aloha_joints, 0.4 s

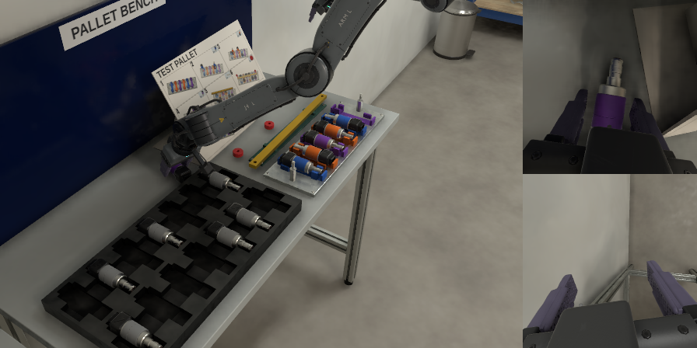R joints -33 -3 37 116 -14 -63 88, 229 -515 149, 25 -35 -90, -93 19 -33, 94. L joints 21 16 -10 43 -38 -27 -3, 563 261 24, 40 -32 -86, -63 -78 0, 58. Torso joints 706. Base. Camera 87 1380 948, 15 -77 -63, -98 -20 0
[0.374, 0.275, -0.167, 0.751, -0.663, -0.472, -0.048, 0.61, -0.569, -0.049, 0.646, 2.019, -0.245, -1.096, 1.541, 1.00, 0.706, 0.000, 0.000, 0.000]

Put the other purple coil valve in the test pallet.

[0.375, 0.275, -0.167, 0.751, -0.663, -0.472, -0.048, 0.05, -0.569, -0.049, 0.646, 2.019, -0.245, -1.096, 1.541, 1.00, 0.706, 0.000, 0.000, 0.000]
